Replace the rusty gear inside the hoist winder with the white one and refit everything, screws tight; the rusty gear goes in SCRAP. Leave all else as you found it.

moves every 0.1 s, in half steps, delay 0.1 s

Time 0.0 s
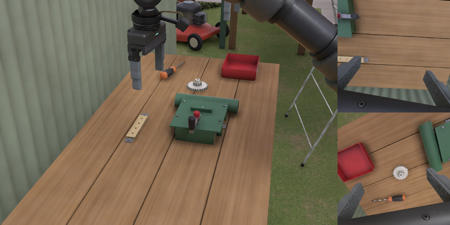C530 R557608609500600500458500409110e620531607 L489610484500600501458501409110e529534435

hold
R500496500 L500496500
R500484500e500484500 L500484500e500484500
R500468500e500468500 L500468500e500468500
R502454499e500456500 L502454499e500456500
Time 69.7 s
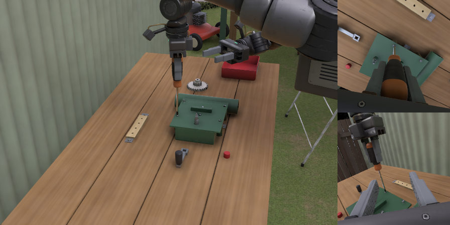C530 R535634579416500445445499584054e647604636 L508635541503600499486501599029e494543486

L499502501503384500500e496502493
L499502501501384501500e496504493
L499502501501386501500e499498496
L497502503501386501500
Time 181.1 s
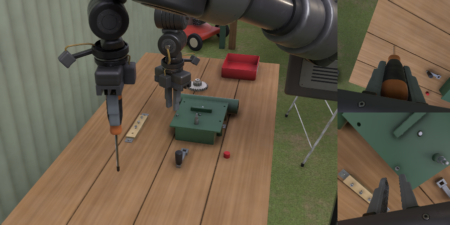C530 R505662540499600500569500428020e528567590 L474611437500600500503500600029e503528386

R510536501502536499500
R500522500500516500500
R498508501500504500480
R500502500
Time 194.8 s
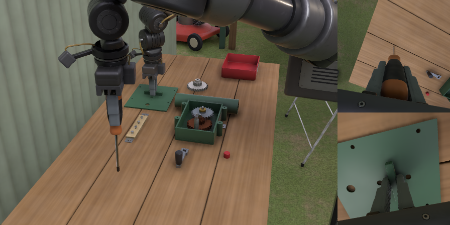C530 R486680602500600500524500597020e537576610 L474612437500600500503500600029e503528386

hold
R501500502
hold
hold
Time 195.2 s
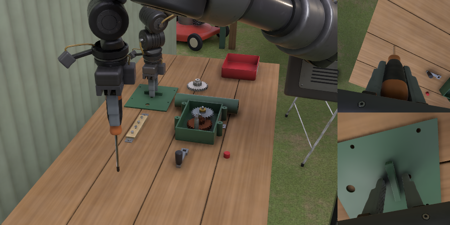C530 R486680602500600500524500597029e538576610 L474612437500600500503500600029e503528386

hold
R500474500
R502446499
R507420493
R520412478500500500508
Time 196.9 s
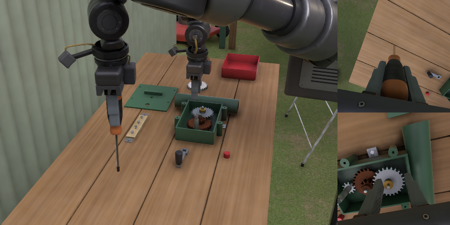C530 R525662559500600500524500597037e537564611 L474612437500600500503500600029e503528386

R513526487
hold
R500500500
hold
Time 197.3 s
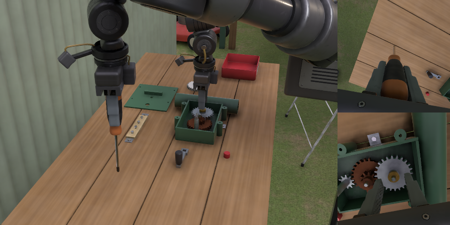C530 R529667554500600500524500597037e535569607 L474612437500600500503500600029e503528386

R500500500
R500512500
R500524500500502500500
R500526500
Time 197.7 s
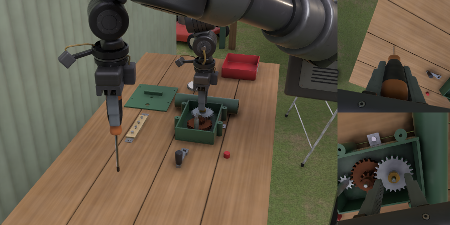C530 R529669554500600500525500597037e535569607 L474612437500600500503500600029e503528386

R501522502
R501516502
R500508500
hold
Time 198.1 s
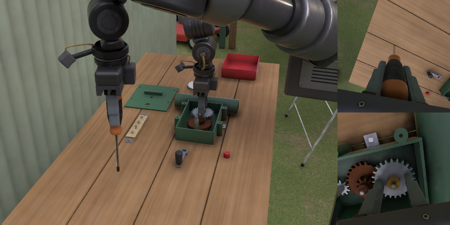C530 R529673554500600500525500597037e535574607 L474612437500600500503500600029e503528386

hold
R503500501500500500462
hold
hold
R500500500
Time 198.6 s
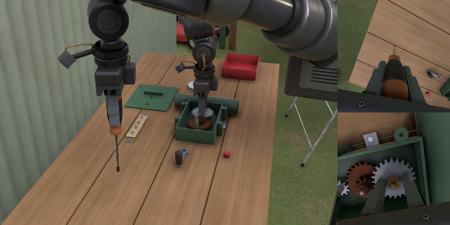C530 R529673554500600500525500597023e535574607 L474612437500600500503500600029e503528386

hold
hold
R500484500
R500466500
R500456500
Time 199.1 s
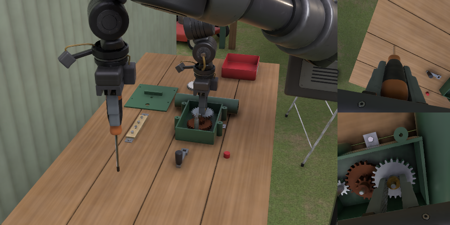C530 R529672554500600500525500597021e535573607 L474612437500600500503500600029e503528386

R502452503
R508448521
R517448543
R529462569
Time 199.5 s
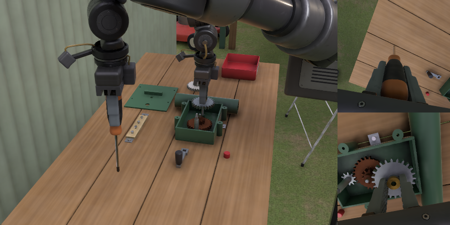C530 R530662556500600500525500597021e536565609 L474612437500600500503500600029e503528386

R536482588e562478577
R541496597e573484584
R540500595
R539506594
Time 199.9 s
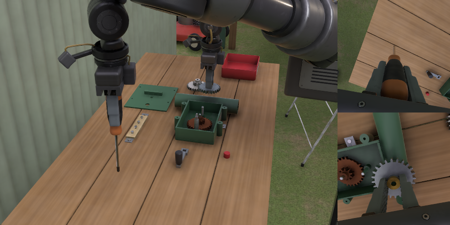C530 R535657570500600500525500597021e549560625 L474612437500600500503500600029e503528386

R536520588
R530544571
R522568550
R510572524
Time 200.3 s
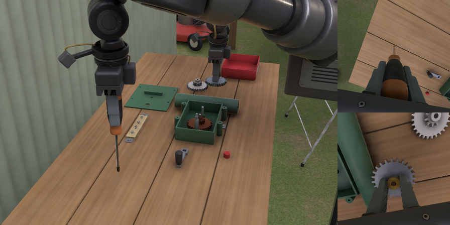C530 R544662591500600500525500597021e566563639 L474612437500600500503500600029e503528386

R502562508
R500542500
R499526498e495514496
R500520500
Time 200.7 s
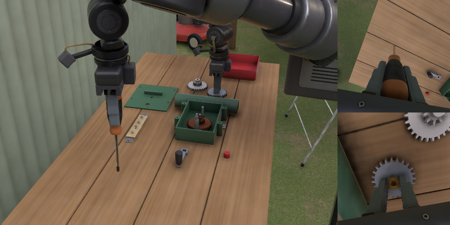C530 R545675594500600500525500597021e568573640 L474612437500600500503500600029e503528386

R502518499
R502512499
R500506500500500500517
hold
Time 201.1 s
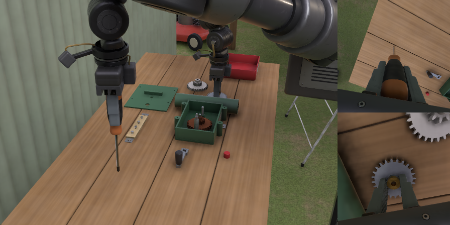C530 R545679594500600500525500597021e568575640 L474612437500600500503500600029e503528386

hold
hold
hold
hold
R500476500
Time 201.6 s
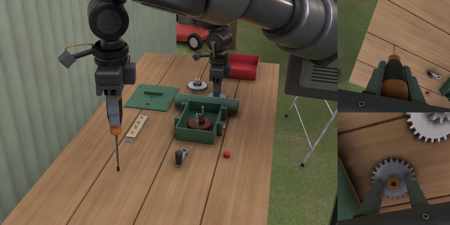C530 R545679594500600500525500597038e568576640 L474612437500600500503500600029e503528386

R500448500
R500422500
R499410494
R493412476e485432491
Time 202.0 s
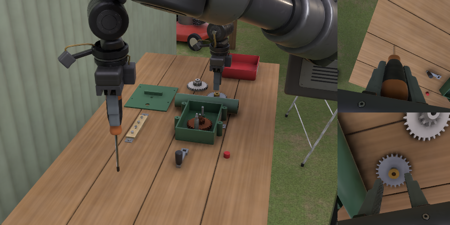C530 R545670594500600500525500597038e569569641 L474612437500600500503500600029e503528386

R482426452500500500494e456438471
R472452428
R466476411
R463490403
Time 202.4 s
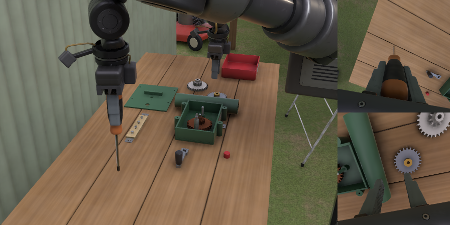C530 R541654583499600500525500597032e561557636 L474612437500600500503500600029e503527386

R463496403
R464500403e423502409
R466502403e431500411
R465506404e439506408
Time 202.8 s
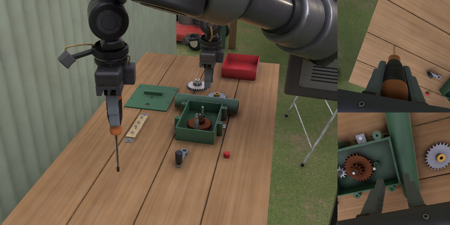C530 R533653562500600500525500597032e543557618 L474612437500600500503500600029e503528386

R466516406e446518413
R471540422e457536423
R480560444
R490564473
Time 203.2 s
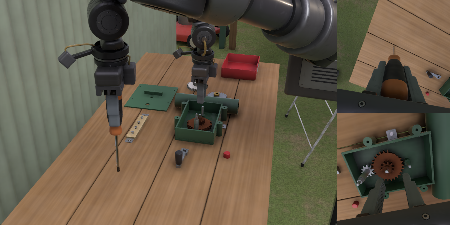C530 R526659544500600500525500597032e531561599 L474612437500600500503500600029e503528386

R499558494
R501546502
R501536502
R500522500
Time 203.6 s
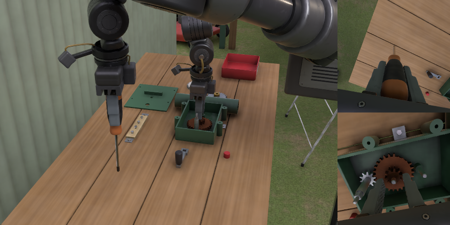C530 R526670542500600500525500597032e529571595 L474612438500600500503500600029e503527386

R500510500
hold
hold
R500498500500500500468
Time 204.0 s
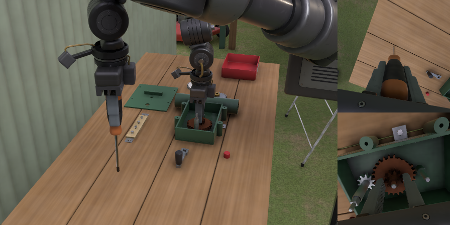C530 R526673542500600500525500597032e530574595 L474612437500600500503500600029e503527386

hold
R500500500
hold
hold
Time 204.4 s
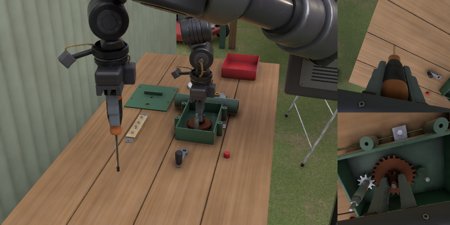C530 R526672542500600500525500597018e530574595 L474612437500600500503500600029e503527386

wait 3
R500490500
R500478500
R500464500
R500458500
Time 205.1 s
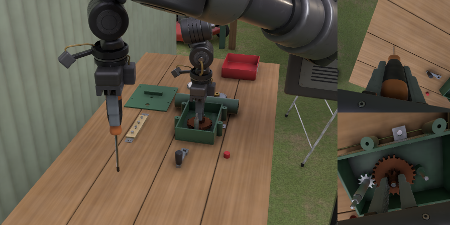C530 R526671542500600500525500597017e529572595 L474612437500600500503500600029e503527386

R500448500
R501440502
R504428507e505436509
R509422518e514432522
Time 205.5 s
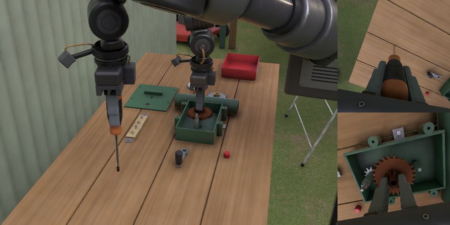C530 R526660542500600500525500597017e530564596 L474612437500600500503500600029e503527386

R522434547e529444550
R538458577e544464576
R547478595e557480592
R548490597e563490590
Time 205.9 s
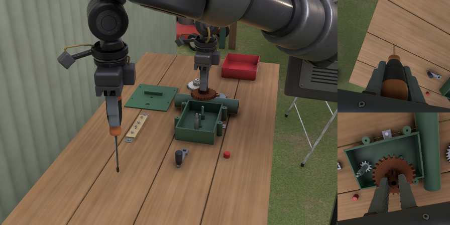C530 R530648551500600500525500597017e535553606 L474612437500600501503499600029e503528386

R547496595e570496591
R546498594e578500588
R546498594e588500589
R547498595e597502586
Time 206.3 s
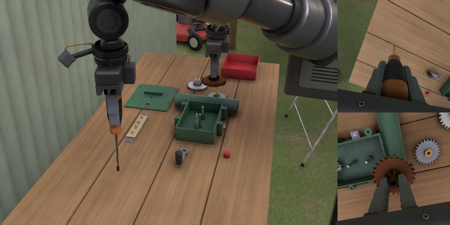C530 R540647572500600500525500597017e550552626 L474612438500600500503500600029e503528386

R546498598e607502578
R548498597e614504571
R547498595e619506563
R546496594e623506555
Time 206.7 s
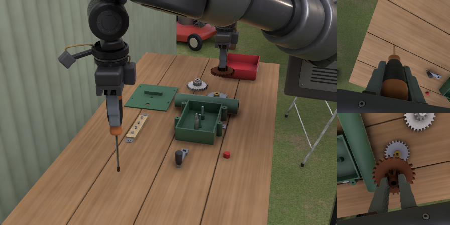C530 R550647592500600500525500597017e573553643 L474612438500600500503500600029e504528386

R546498594e623510544
R547498595e623516532
R548498597e622518523
R547498595e614514514
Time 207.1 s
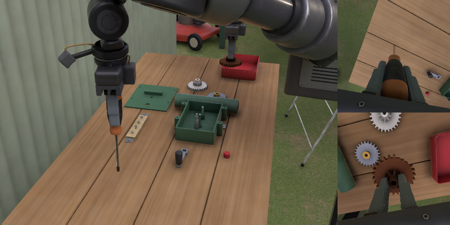C530 R560647613500600500525500597017e599556652 L474612437500600500503500600029e503528386

R547498595
R544498595
R547502595
R545508592
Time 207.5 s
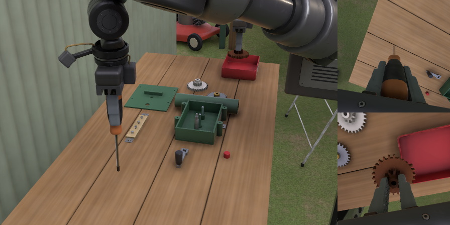C530 R569647631500600500525500597017e623560654 L474612438500600500503500600029e503527386

R540528584
R531546570
R518552541
R504546514
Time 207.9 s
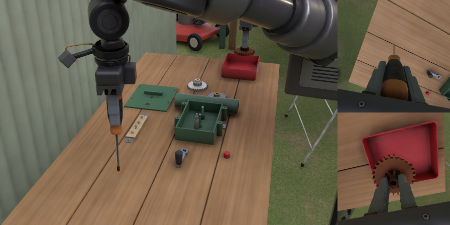C530 R578653651500600499525501597017e635565653 L474612438500600500503500600029e503527386

R497526499
hold
hold
hold
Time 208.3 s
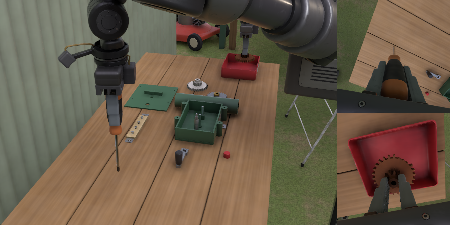C530 R579660653500600500525500597017e634566653 L474612438500600500503500600029e503527386

hold
hold
R492514510
R487530520
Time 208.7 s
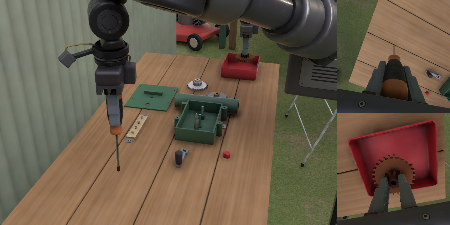C530 R579660653500600500525500597017e634566653 L474612438500600500503500600029e503527386

R490546518
R496552509
R499540503
R500524500e488514500
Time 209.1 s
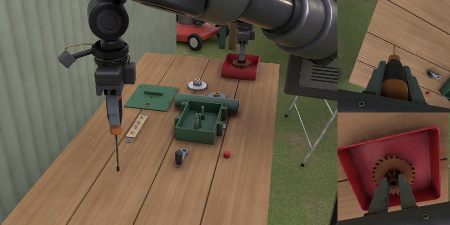C530 R577669656500600500525500597017e628567654 L474612438500600500503500600029e503527386

R501514497e496512500
R501512497
R500506500
R500506500500500500514
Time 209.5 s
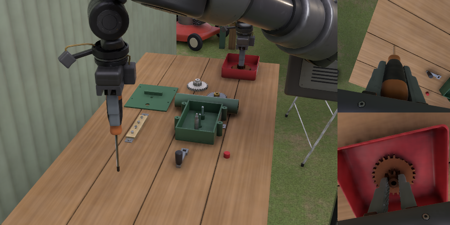C530 R577674656500600500525500597017e627569654 L474612437500600500503500600029e503528386

hold
hold
hold
hold
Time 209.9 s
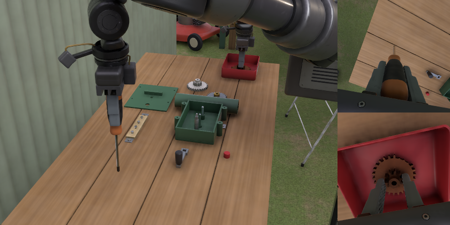C530 R577675656500600500525500597031e626569654 L474612437500600500503500600029e503528386

hold
R503476501
R499452498
R482436485
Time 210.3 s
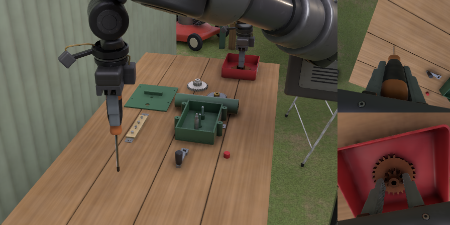C530 R577673656500600500525500597031e627569654 L474612437500600500503500600029e503528386

R465436470
R443454453
R426476440
R418492435
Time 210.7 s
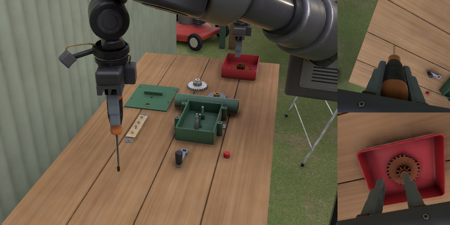C530 R570661650499600500525500597031e625566654 L474612437500600500503500600029e503528386

R418496435
R420498434e402490490
R421500433
R420502434
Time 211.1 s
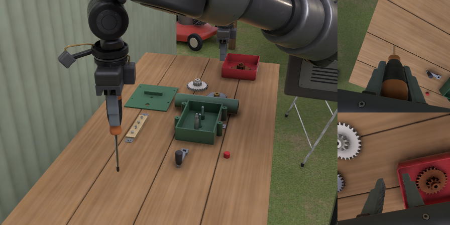C530 R553660637500600500525500597031e605565654 L474612437500600500503500600029e503528386

R421508436
R424522438
R434534447
R457542465
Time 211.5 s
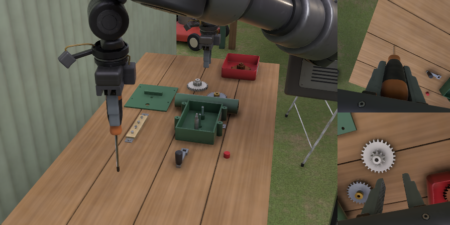C530 R536662623500600500525500597031e584566648 L474612437500600500503500600029e503528386

R483542487
R499528498
hold
hold
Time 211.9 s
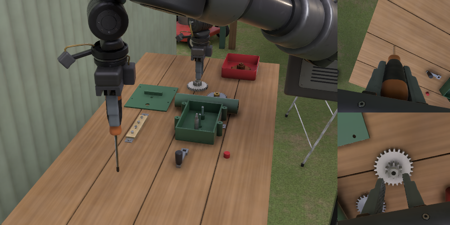C530 R531670618500600500525500597031e576571645 L474612437500600500503500600029e503528386

hold
hold
R500500500
R498506501
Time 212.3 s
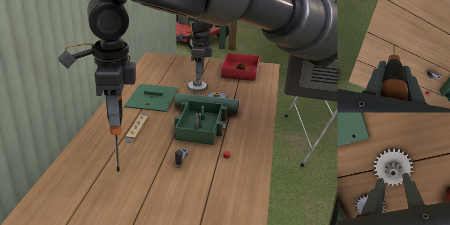C530 R531670618500600500525500597031e576571645 L474612437500600500503500600029e503528386

R493516504
R490522504
R492524502
R496518500
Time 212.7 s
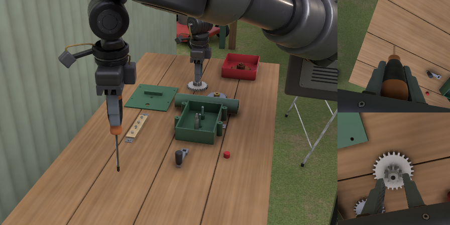C530 R529673619500600500525500597031e575573644 L474612437500600500503500600029e503528386

R500510500
R500504500
R501502502
hold
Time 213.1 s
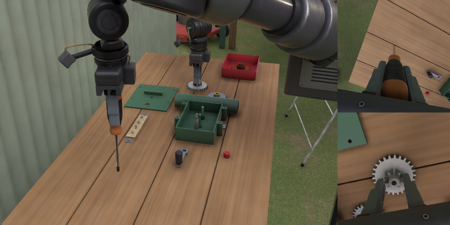C530 R529675619500600500525500597031e574574644 L474612437500600500503500600029e503528386

hold
R500500500500500500468
hold
hold
hold
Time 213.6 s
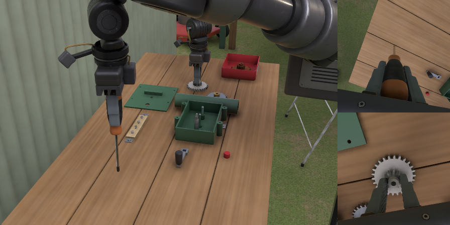C530 R529676619500600500525500597023e574574644 L474612437500600500503500600029e503528386

hold
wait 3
R502482499e498482501
R502460499
R500432500
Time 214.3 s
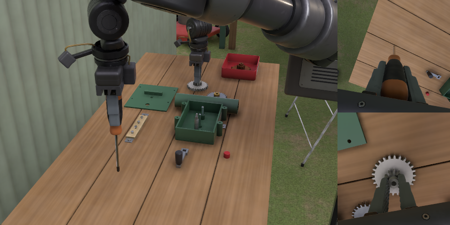C530 R529675619500600500525500597017e574573644 L474612437500600500503500600029e503528386

R499414498
R500402488
R499404475e499436498
R498428443e472440482
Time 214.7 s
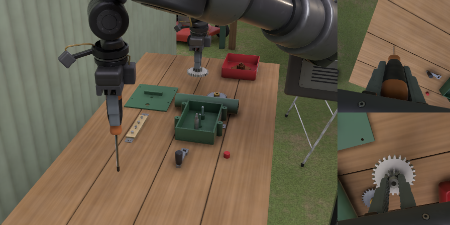C530 R529658618499600500525500597017e577564646 L474612437500600500503500600029e503528386

R497458411499498498500e452460471
R496482394e440484464
R495492388e431494456
R496498390e425494447
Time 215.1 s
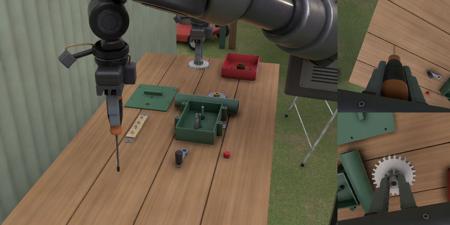C530 R528647602500600500524500597017e569555640 L474612437500600500503500600029e503528386

R496498390e422480438
R496500390e421482429
R496500390e424490422
R497500389
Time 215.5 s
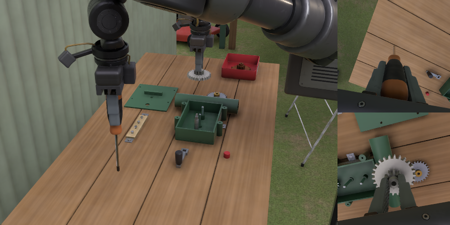C530 R527647582500600500524500597017e552552627 L474612438500600500503500600029e503527386

R496500390
R497506392
R497516396
R497536415
